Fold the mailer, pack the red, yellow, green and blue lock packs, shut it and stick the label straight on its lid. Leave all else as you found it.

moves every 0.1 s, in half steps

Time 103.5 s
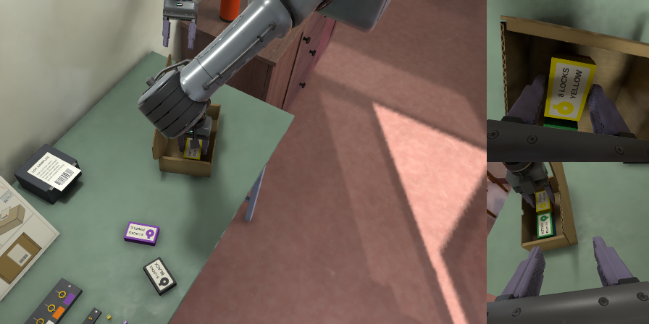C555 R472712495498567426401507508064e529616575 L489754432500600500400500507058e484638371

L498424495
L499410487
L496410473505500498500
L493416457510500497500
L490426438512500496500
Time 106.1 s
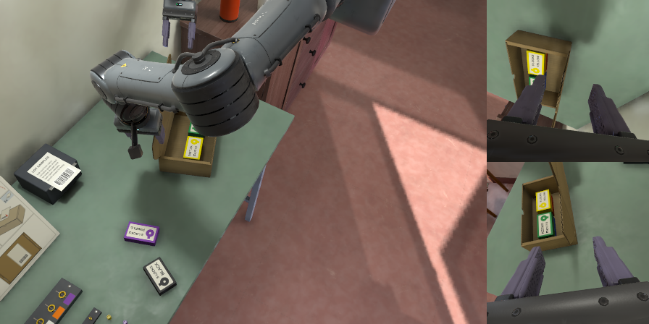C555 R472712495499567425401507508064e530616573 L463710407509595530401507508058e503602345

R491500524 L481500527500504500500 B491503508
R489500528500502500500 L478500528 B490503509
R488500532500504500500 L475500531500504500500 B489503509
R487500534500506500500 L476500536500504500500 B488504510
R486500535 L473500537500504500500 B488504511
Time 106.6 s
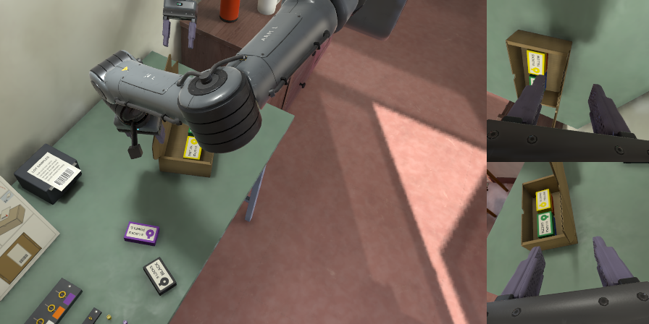C555 R472712496499567426401507508064e532616570 L463710407509595530401507508058e505608343

R486500535500504500500 L470500538500504500500 B487504512
R485500539500506500500 L468500543500506500500 B486504512
R486500542500506500500 L470502544500506500500 B485505512
R484500541500506500500 L468500543499504502500 B485505513
R482500542500506500500 L466498545499504502500 B485505514
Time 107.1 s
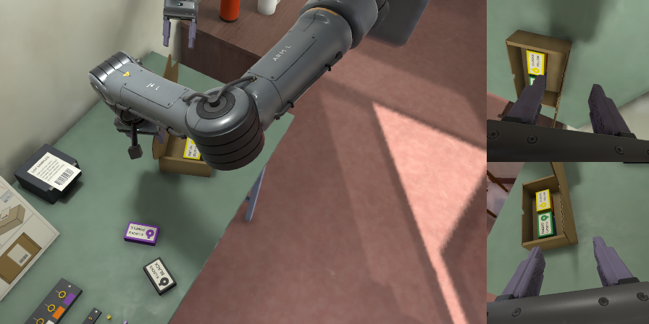C555 R472712495498567425401507508064e535616565 L463710407509595530401507508058e507615341

R483500545500504500500 L467500545500506500500 B485505514
R484502547500506500500 L467500547500506500500 B484505513
R485500545500506500500 L467500547500506500500 B484504513
R485500545500506500500 L467500547500506500500 B484504514
R483500545500506500500 L467500547500506500500 B484505514
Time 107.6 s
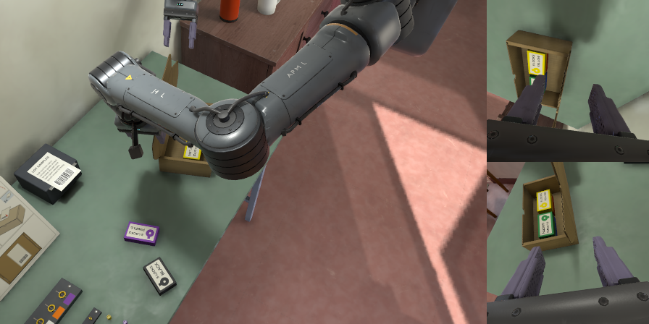C555 R472712495499566425401507508064e539617559 L463710407509595530401507508058e510622341

R481500544500506500500 L465500546500506500500 B484505514
R483500543500504500500 L466500545500504500500 B484505514
R483500543502504501500 L467500547500504500500 B485505513
R484500541500506500500 L468500543500506500500 B486505512
R485500539500506500500 L469500542 B486504512
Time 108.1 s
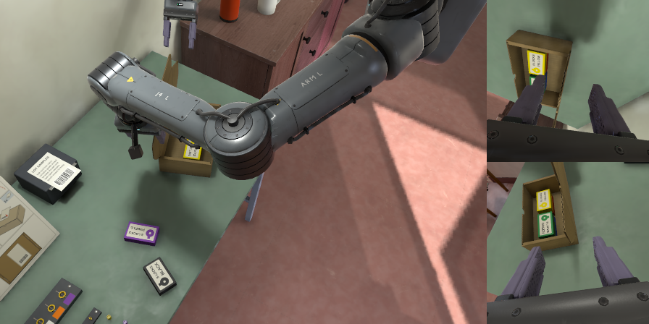C555 R472712495499567425401507508064e542618552 L463710407509595531401507508058e513625344

R485500539500504500500 L471500540500504500500 B486504512
R486500535500504500500 L474502539500506500500e470496544 B487504512
R487500534500504500500 L473500537499504502500 B488504511
R488500532500504500500 L474498533499504502500 B489504510
R488500532500504500500 L478500530 B489503509
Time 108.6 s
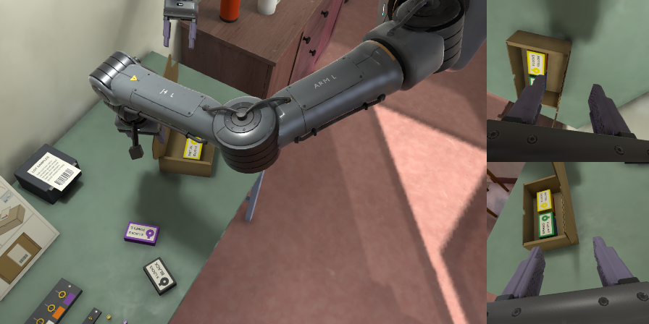C555 R473712495499567425401507508064e544620545 L463710407509595530401507508058e516625348

R489500528500504500500 L478500528500504500500 B490503508
R491500524 L481500527 B491503507
R490500520500504500500 L482500523500502500500 B493502507
R492500516 L486500518500502500500 B494502506
R494500517 L490500515 B495502505
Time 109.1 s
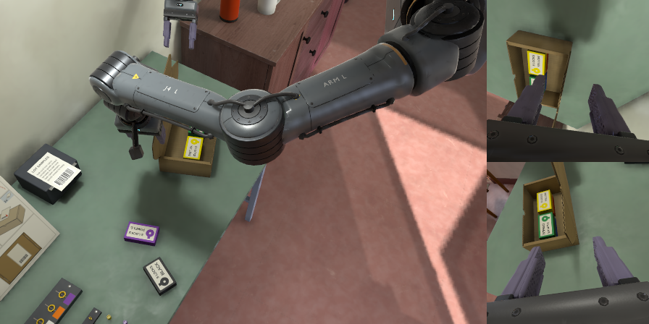C555 R473712495499567425401507508064e546622541 L463710407509595531401507508058e518625351

R496500511 L491500512 B495501503
R497500507500502500500 L493500508500502500500 B496501503
R500500506 L497500507
hold
R497498501
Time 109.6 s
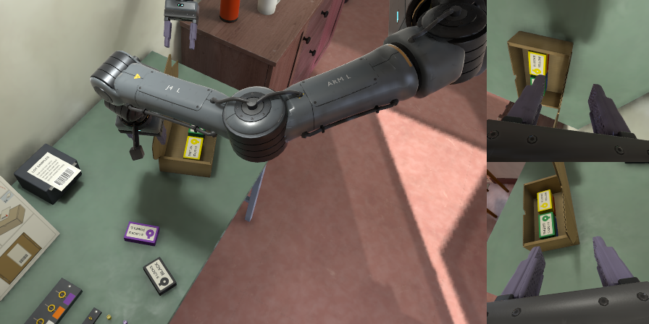C555 R473712495499567425401507508064e547622540 L464710407509595530401507508058e519625353

hold
L500500500
hold
hold
hold
R502510484500506504500 L506510502500500506500
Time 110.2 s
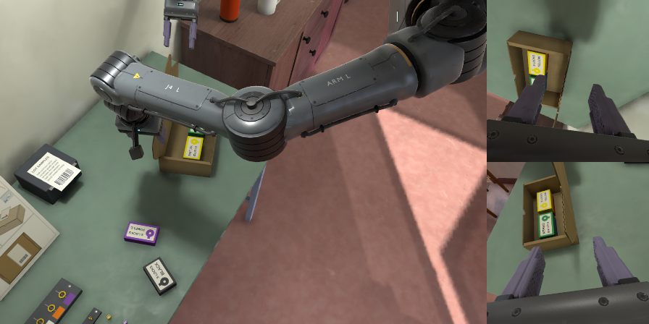C555 R473712495498567425401507509064e546622540 L463710407508595531401506508058e519625353

R502520467503514510500 L513524505499500513500
R502532451503512510500 L515546512501498509500
R496542445500508506500 L509566521
R490552438 L503580527
R491556439500500500460 L503582525500500500460
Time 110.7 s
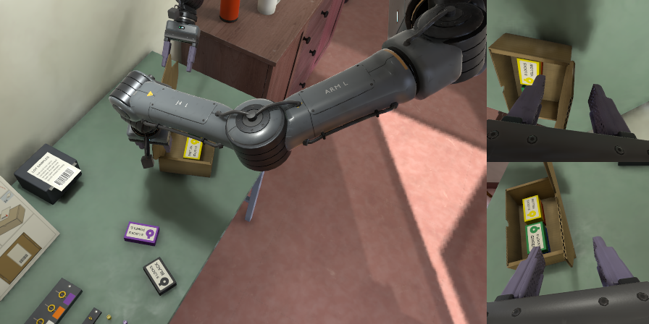C555 R472723480489567426401501516064e547628537 L466727412504595531400501507058e522633354

R493538457502500501460 L502556516499500502460
R495518479502500501460 L499526508499500502460
hold
R500500500500500500460 L501502503500500500460
R500500500500500500460 L501500498500500500463
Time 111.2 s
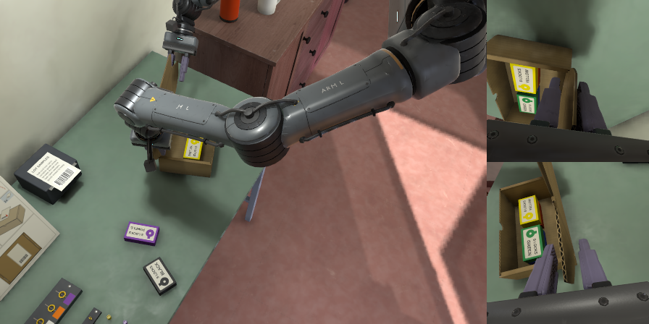C555 R471727476489567427401501516024e546633530 L466733414503595531400501507015e522636358

R500500500500500500470 L501500498500498500500
R500500500499502502500 L501498498500490500500
R502500501499506502500 L504498500499478502500
R505500498499518502500 L508500501501470503500
R508500497499530502500 L508500501501464503500
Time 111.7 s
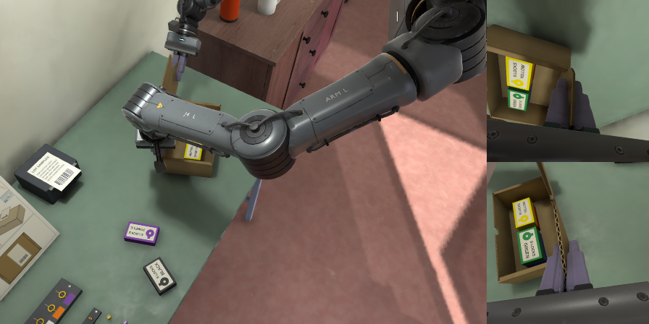C555 R472727476481567429403499526006e547632534 L467733414496595531401499489006e524638353

R508500497499536502500 L507500503501462503500
R508500497499538502500 L507500503501462503500
R508500497499538502500 L507500503501464503500
R508500497499536502500 L507500505501464503500
R506500496499536504500 L509500505501462503500
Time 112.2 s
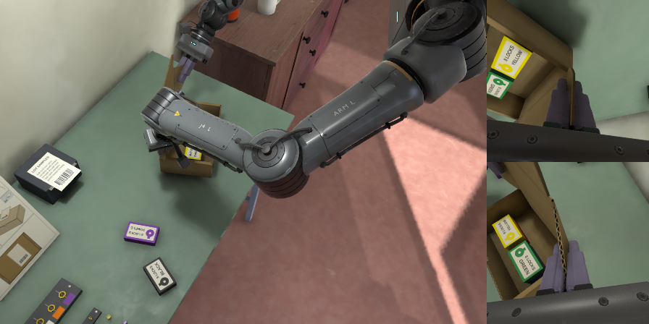C555 R474727475455566440418497558006e554632547 L469732414483595528411497455006e530642346

R504502495499538504500 L507500503501462503500
R505502493497538501500 L507502505502464501500e510506491
R504502495497536501500 L507502505502464501500
R504502495499536504500 L506500507501462503500
R505502493499536504500 L507502505501462503500
